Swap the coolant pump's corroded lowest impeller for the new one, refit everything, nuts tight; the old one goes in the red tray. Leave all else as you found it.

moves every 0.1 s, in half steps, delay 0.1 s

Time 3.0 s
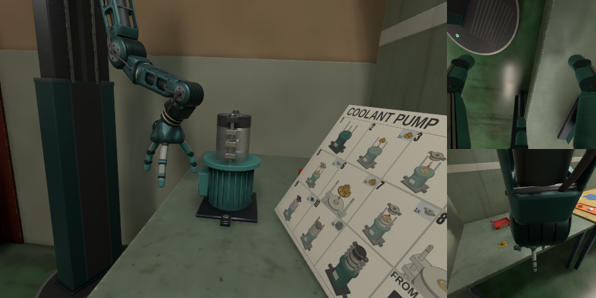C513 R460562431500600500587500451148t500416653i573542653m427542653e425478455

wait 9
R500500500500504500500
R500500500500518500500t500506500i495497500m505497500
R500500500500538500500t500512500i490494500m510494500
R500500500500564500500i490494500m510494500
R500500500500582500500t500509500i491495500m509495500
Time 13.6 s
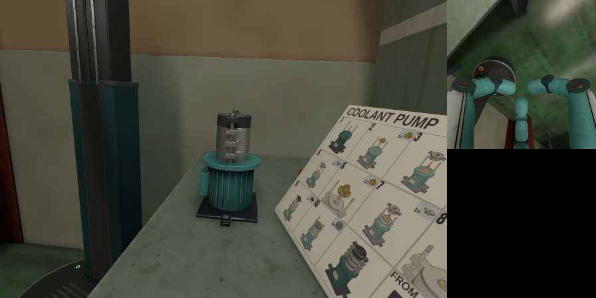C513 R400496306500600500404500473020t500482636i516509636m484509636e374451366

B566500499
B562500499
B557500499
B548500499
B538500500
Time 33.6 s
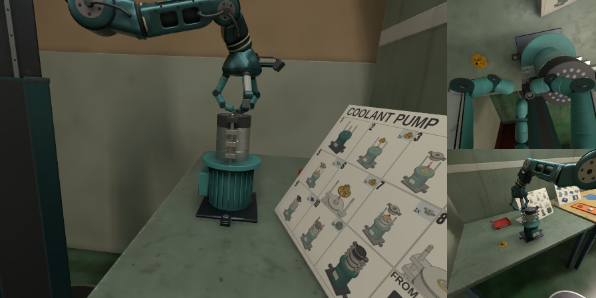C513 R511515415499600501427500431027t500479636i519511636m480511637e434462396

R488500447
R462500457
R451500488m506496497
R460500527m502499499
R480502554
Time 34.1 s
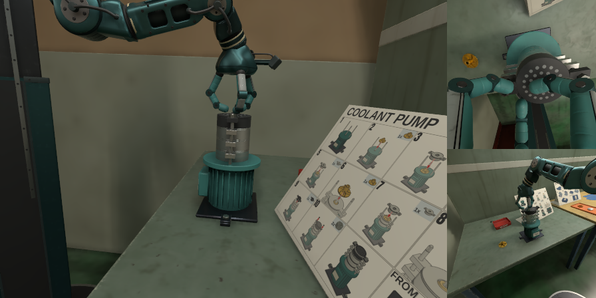C513 R505514408501600500426501432025t500479635i519511636m482510636e426467393

R503506566m499500501
R521504564t500496503
R528500542t500492506
R534498493t500497502
R514500453t500499500
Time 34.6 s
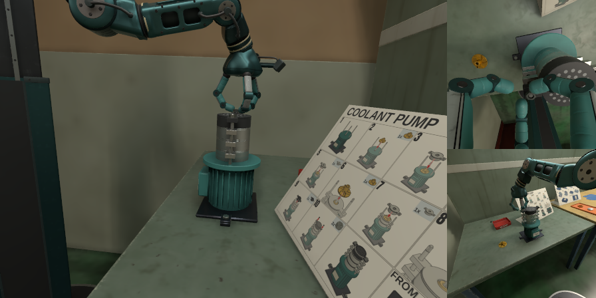C513 R511515416499600500427499431027t500478637i518511636m482511637e433462396

R491500437t500501499
R462502445
R450498482m505497498
R458500527m502499499
R482500556
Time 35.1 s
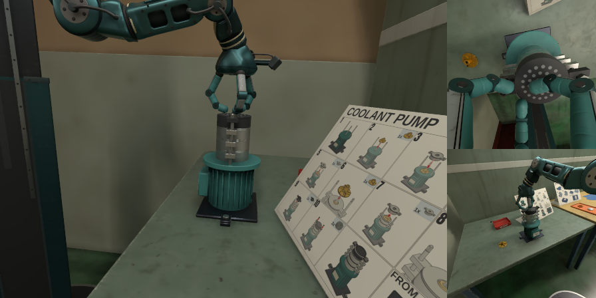C513 R505514408501600500427501432025t500480636i518511636m482511637e426467393

R507504568
R524502568t500495503
R530500544t500491505
R534498493t500496502
R514498453t500499500
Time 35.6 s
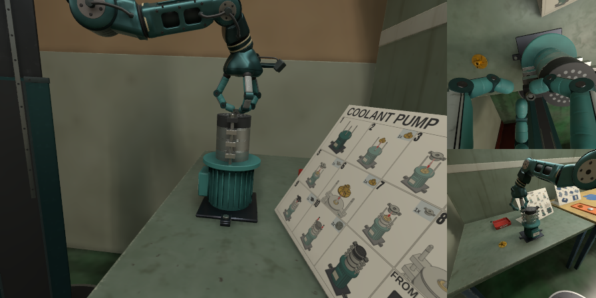C513 R511515416499600500427499431027t500477637i518511636m482510636e434462396

R487500439t500501499
R462502445
R450500478t500501500
R460500525
R482500558
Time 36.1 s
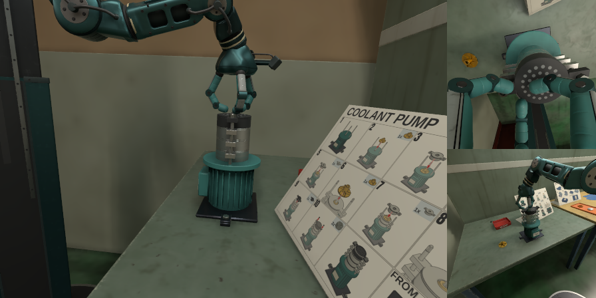C513 R505514408501600500427501432025t500480635i518511636m482511637e426467393

R507506568
R522504566
R510500541t500491506
R496496494t500496502
R494496472t500499500
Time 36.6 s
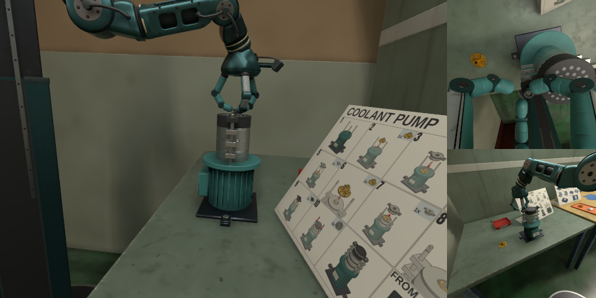C513 R508514416499600500427500431027t500478637i519511637m482511636e430465396

R498500474t500501499
R503502484
hold
hold
hold
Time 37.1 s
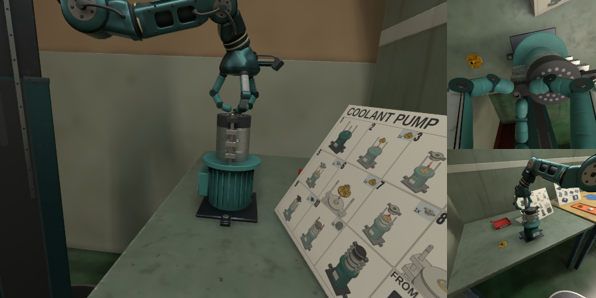C513 R508515412499600501427500431026t500479636i519511636m482511636e429465395

R498498504
R498498504
hold
hold
R500500502
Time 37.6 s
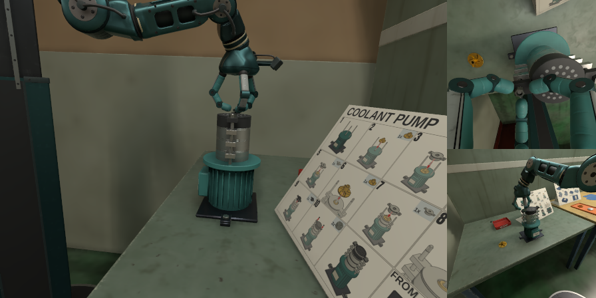C513 R507514413500600501427500431026t500479636i519511636m482511636e429465395

hold
hold
R490500495
R479500490
R474502506
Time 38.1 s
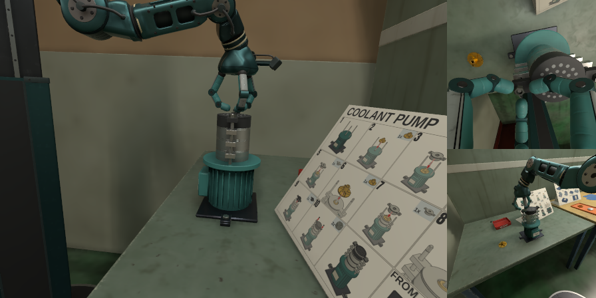C513 R505514413500600501427500431026t500478637i519511636m482511636e427466395

R478500532
R501502540
R535498533
R551498506
R561496485
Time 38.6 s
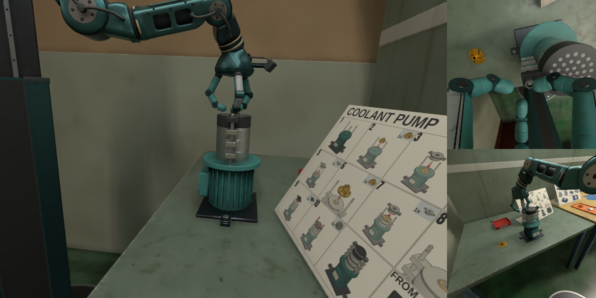C513 R507514418500600500427500432030t500479636i524514639m482511636e431464397

R531504463i493496497
R496502452i498499499
R459500461
R444496476
R453498512
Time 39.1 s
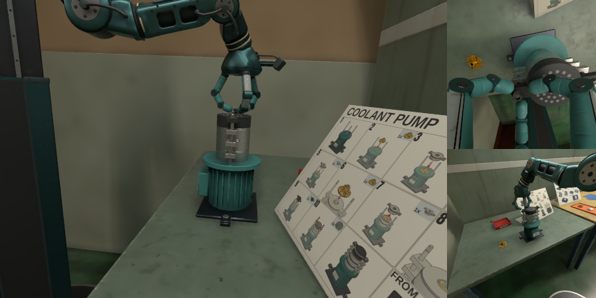C513 R506514411501600501427501432028t500476638i518510636m481511637e428466394

R475504542
R504510552t500506498
R537502541t500503499
R549496508t500501500
R555496484t500499500
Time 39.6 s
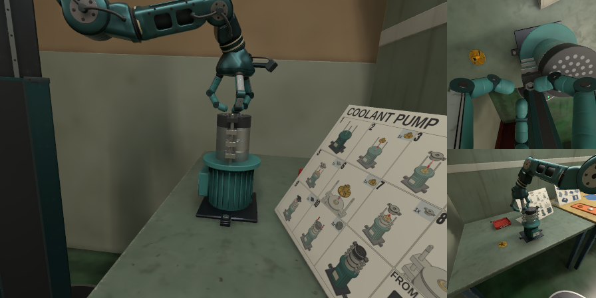C513 R508514418500600500427500432029t500480636i524514638m482511637e431464397

R527502462i493496497
R496500452i498499500
R474500474
R472498504
R481498520m503498498
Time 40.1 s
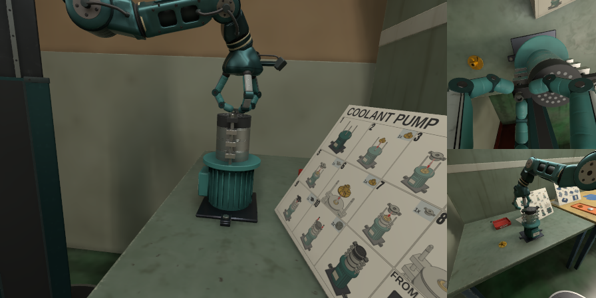C513 R508514413500600501427500432026t500478636i518510637m481511637e430465395

Rm501500499
hold
hold
Rm500500501
hold
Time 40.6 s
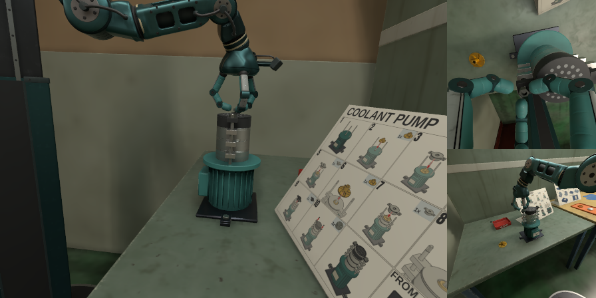C513 R507514415499600500427500431026t500478636i518510637m482510636e429465396

hold
R500500496
R500500494
hold
hold
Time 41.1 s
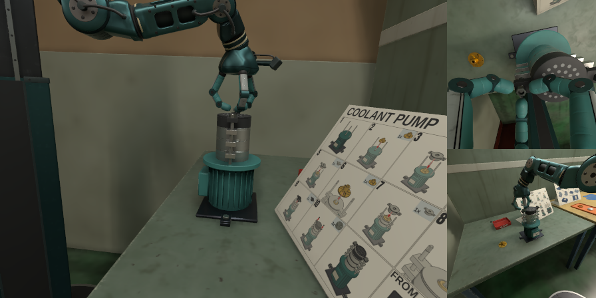C513 R507514414500600500427500431026t500478636i518510637m482511637e429465395

R500500498
hold
R500500498500498500500t500503500i497498500m503498500
R500500500500490500500t500502499i497498498m503498498
R500500500500482500500t500507496i491495494m509495494
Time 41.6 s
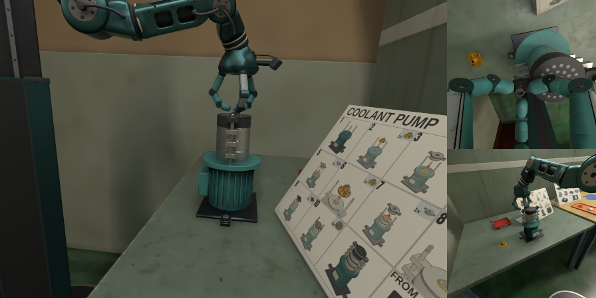C513 R507514413499600500429500429022t500480636i516509636m484509637e429465395

R500500500500480500500t500499500i499500499m501499499
R500498500500482500500t500504498i495497497m505497497
R500498500500488500500t500499502i503502503m497502503
Rt500501500i498499500m502499500
Rt500499502i503502503m497502503
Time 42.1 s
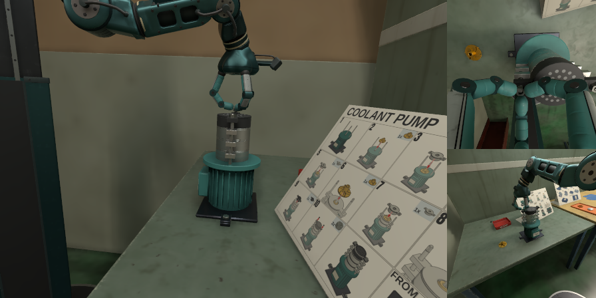C513 R507514413499600500439500421014t500483635i513507635m487507635e431464395

hold
hold
hold
R500502500
hold
hold
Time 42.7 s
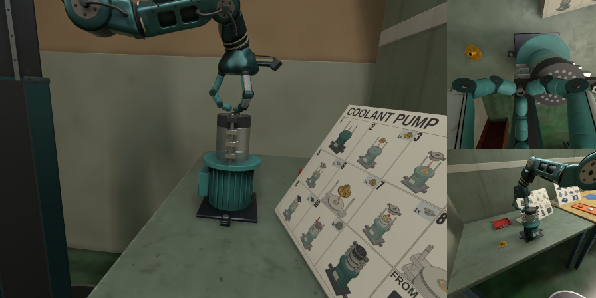C513 R507514414499600500439500421018t500482636i515509636m485509636e431464395

hold
R500500500500498500500t500505500i496498500m504498500
R500500500500496500500
R502500500500496500500t500505500i496498500m504497500
R500500500500490500500t500499500i496498500m505497500
R500500500500456500500i498499500m501500500
R500500498500422500500t500503498i497498497m503498497
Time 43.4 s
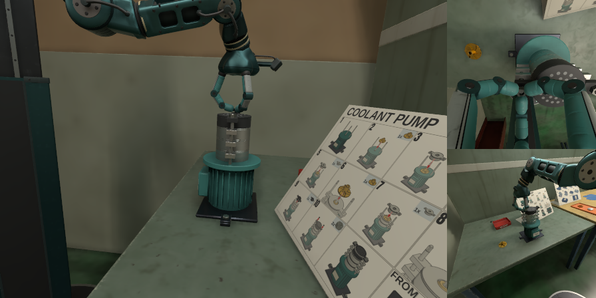C513 R507514414499600500445500416010t500485637i511507637m489506637e433462394

R502500500502404500500t500507496i494496495m505497495
R502500500502400500500t500509495i492495493m508495493
R500500500500398500500
R500498500500398498500t500506496m507496495
R498498500500398494500
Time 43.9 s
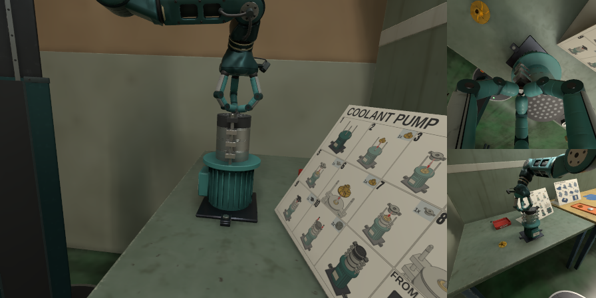C513 R507515413500600500529500404008t500487636i511506636m490506635e448447394

R498498500501406488500
R498498500501440492500
hold
R498498500500496500500t500505497i494496495m505497496
Ri493495495m506496496
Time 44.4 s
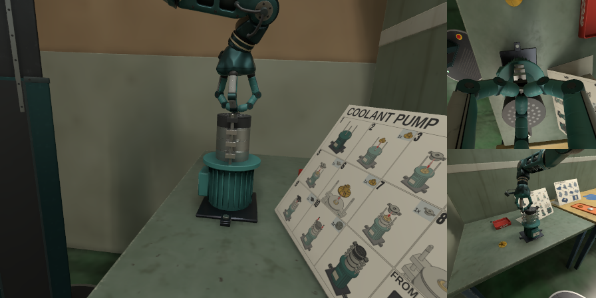C513 R507515414505600502575497433008t500487636i511506636m490506635e454439396

Rt500506497i492495494m507496495
Rt500504498i494496496m505497497
R498498500500504500500t500501499i498499499m502499499
Rt500499500i501500500m499500500
R498498500500506500500t500498500i501501500
R498500500498514502500i501501499m498501499
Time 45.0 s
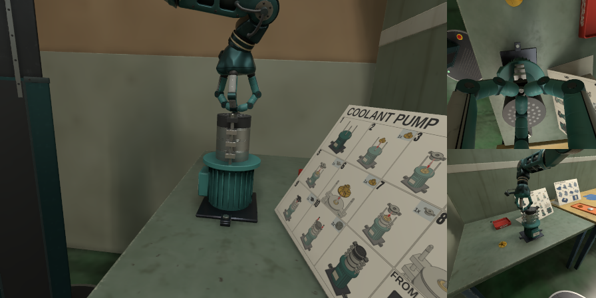C513 R507514414505600502574498433011t500486636i512507637m489506636e453440396

R500500500498550506500t500497499i502501499m498501499
R502502500501588510500t500498500m498501500
R502502500501608508500m498501500
R500500498500614502500m498501500
R498498500500614500500m498501500
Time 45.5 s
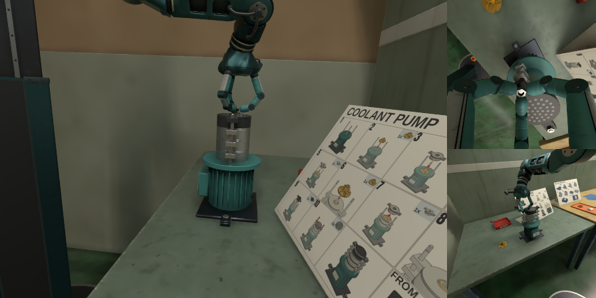C513 R507514414499600500519500402016t500483636i514508636m487508635e443453394

R496498500502614500500
R498500502500614500500
R498502502500614500500
R500500500500612500500m500500501
R500500500500604500500
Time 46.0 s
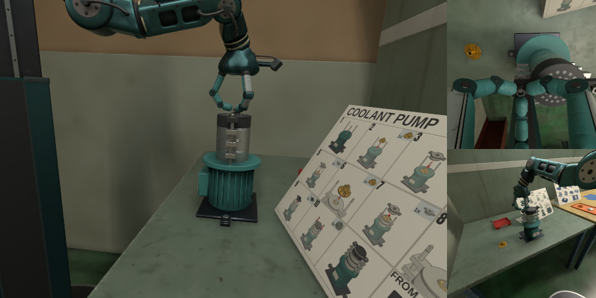C513 R507514414499600501425500434017t500483636i514508636m485508636e428466396

R500500502498568498500
R500500502498526498500t500499500
hold
hold
Rt500505500i496498500m504498500
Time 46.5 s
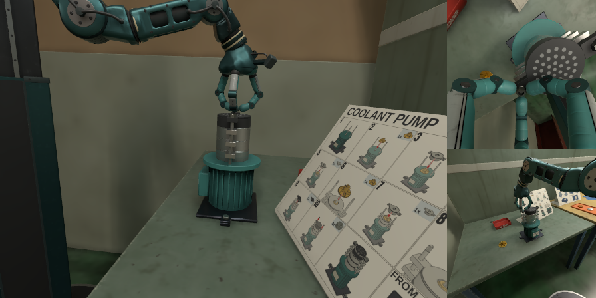C513 R507514414500600500405500469018t500482636i514508636m485508636e426467398

R498500500500496500500
R498500500500494500500m504497500
R500500500500488500500t500499500i496498500m505497500
R500500498500452502500t500500499i499499500m502499499
R498500498500412502500t500503498i496498497m504497496
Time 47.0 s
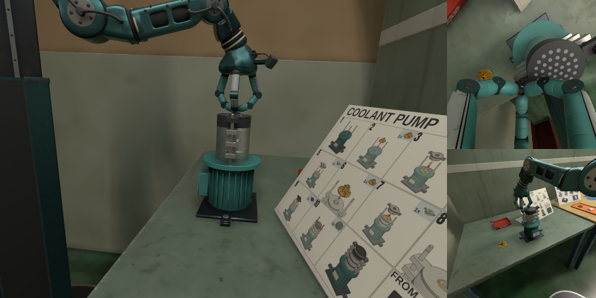C513 R507514414499600500411499454010t500485636i511506637m489506638e427466397

R500502498500390500500t500506497i494496495m506496494
R502502500502386500500t500507496i492495494m507496494
R500500500502386500500i493496495
R500500500502386500500
R500500500502386500500
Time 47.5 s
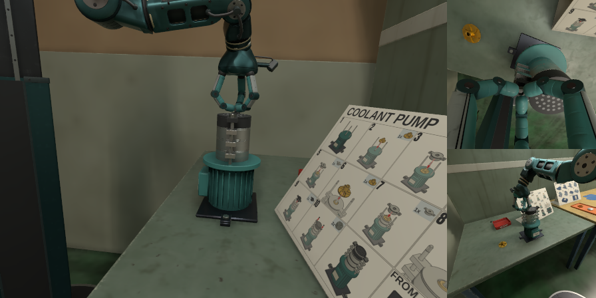C513 R507514413500600499492499400008t500486636i511506636m490506636e440457393

R500500500502386500500i493495495
R498498500500386494500
R496498500499394488500
R496494500501432492500
R496492500500474498500
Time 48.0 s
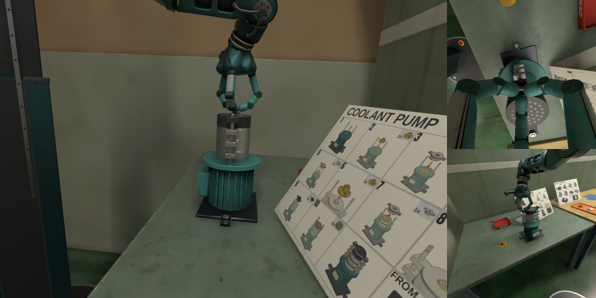C513 R507514414505600502573497432008t500487635i511506636m490506636e452441396

R498492500i492494494
R498496500i492494493
hold
hold
R498488498500514504500
R498478494499532508500i491494492m506496496
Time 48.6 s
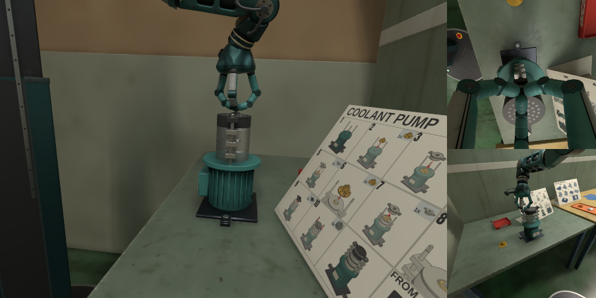C513 R507513414505600501574497433008t500488635i511506637m490506636e453440396

R492474477499550508500i491493491
R483480457500566504500t500503499i495497497m505497498
R473486436502582502500
R468490424500592502500t500501503i499499503m501500503
R465492417500598502500t500502503i498499503m501499503
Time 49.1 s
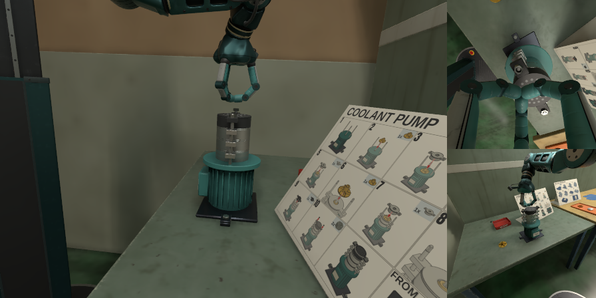C513 R503508404500600500528500404000t500491634i507504634m494504634e440456388

R463492415500602500500t500503502m502499502
R461492415500602498500t500505500i496498500
R473494442500570500500t500503498i496498497m504498498
R488498475500530500500t500503497i495497496m504497497
R500500496t500504497m505497497
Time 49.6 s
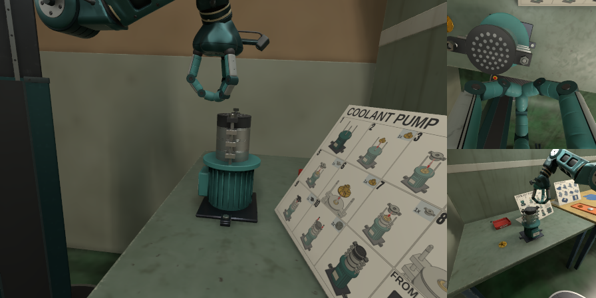C513 R494506385499600501454501411000t500492638i507504638m493504637e425468382

hold
R502500504500502500500t500504498
R505500514500508500500t500500498i498499497m501500498
R510500527500514500500t500494499i504503498m495503499
R520500547500524500500t500490499i508505499m491505499
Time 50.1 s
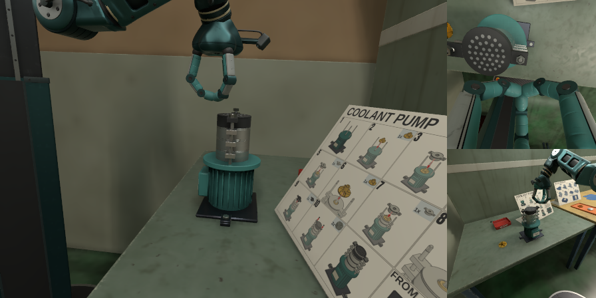C513 R495506387499600501450500413000t500491637i507504637m493504637e425468383

R527500564500532500500i508505500m491505500
R534500580498540500500
R539500587498544498500
R534500580500542498500
R527500566500536498500
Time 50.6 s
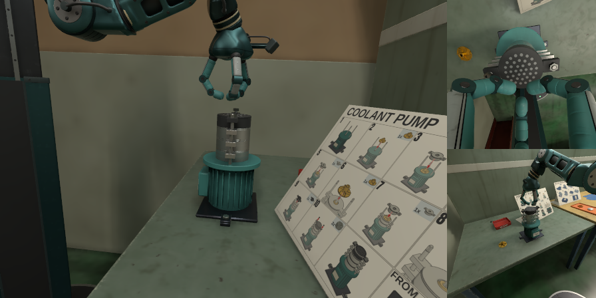C513 R504507405499600500425499434019t500482637i515509637m484509636e427466393

R520498545500524498500
R512498529500516498500
R505500514
hold
hold
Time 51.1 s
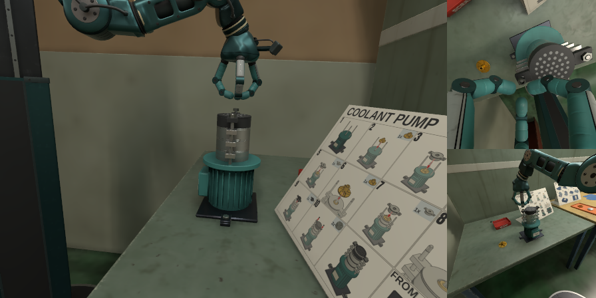C513 R507506414500600500415500448020t500482637i516509637m484509636e429465397

hold
R498510498500512500500
R498520498500526500500
R498526498500532502500
R498524498500528500500
R498524500500518500500
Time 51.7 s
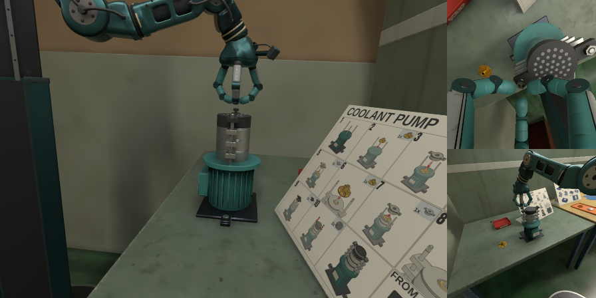C513 R507510414499600500407499464020t500482637i516509637m484509636e427467398

R498522500
R500514500
hold
hold
hold
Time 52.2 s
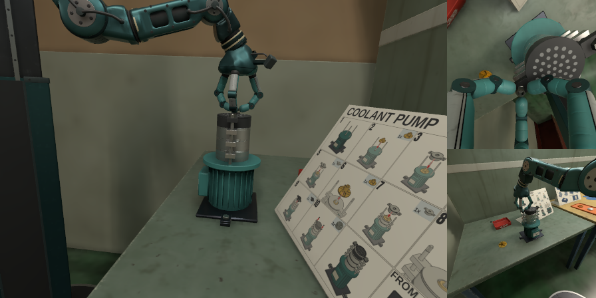C513 R507514414500600500405500469020t500482637i516509637m484509636e426467398

R500498500500498500500t500501500m501500500
R500498500500496500500
R500500498500496500500
R500500498500490500500
R500500500500462500500
R500500500500430500500
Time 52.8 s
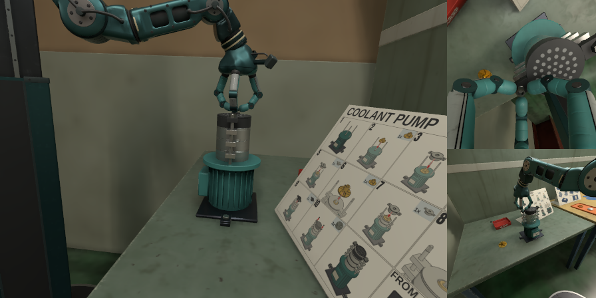C513 R507514414499600500408499462019t500483637i516509637m485509636e427467397

R500500500500414500500
R502500498502410500500
R502500500502410500500
R502498500502416500500
R500498500502446500500
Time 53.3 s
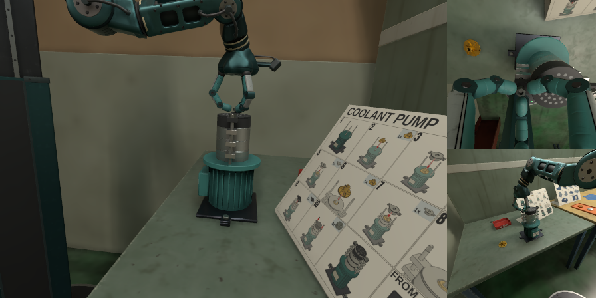C513 R507514414500600500461500408019t500483637i516509637m485509636e436460394

hold
R500500500500498500500
hold
Rt500503500i497498500m502499500
R500500500500502500500t500505500i495497500m504498500
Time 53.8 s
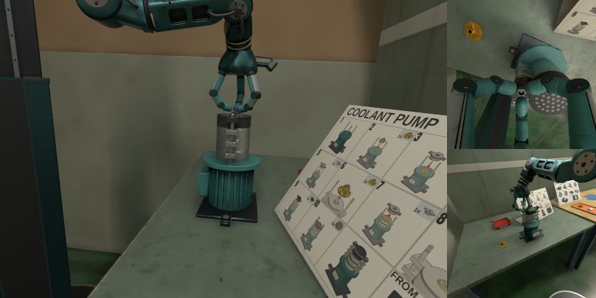C513 R507514414500600500476500403019t500483637i516509637m485509636e437459393

R500500500500504500500m504498500
R500500500500506500500t500505500i495497499m504497500
R498500500500508500500t500499500i499500499m504497500
R498500498500528500500t500500499i498499498m501500499
R498502498500550500500t500503497i495497496m503498497
